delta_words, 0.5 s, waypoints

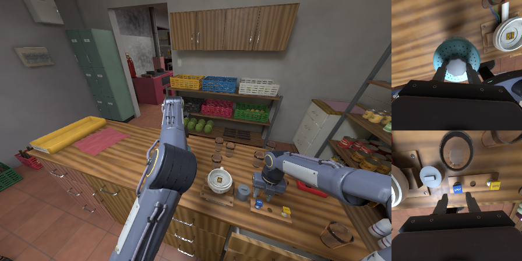R 293 558 330, 1 100 0, 95 -1 -31, 44. L -88 425 508, 1 100 -1, 76 -1 -65, 46. Base. Camera 665, 0 54 84, 100 0 0

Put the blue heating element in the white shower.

R right 4 down 57 away 1 ccw 4 L right 0 close 10 B500500500
